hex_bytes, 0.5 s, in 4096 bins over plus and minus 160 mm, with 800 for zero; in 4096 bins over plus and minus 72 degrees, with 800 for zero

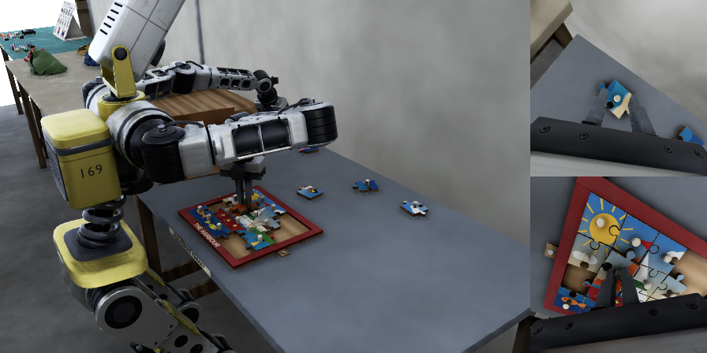R -82 644 1178, 0 100 0, 95 0 -30, 10. L 26 632 1726, 28 87 41, 82 0 -57, 34. Base. Camera 1486, -2 44 90, 100 4 0

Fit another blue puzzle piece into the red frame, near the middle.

800800800800800800FFF8028177FF800800800B0D800800800
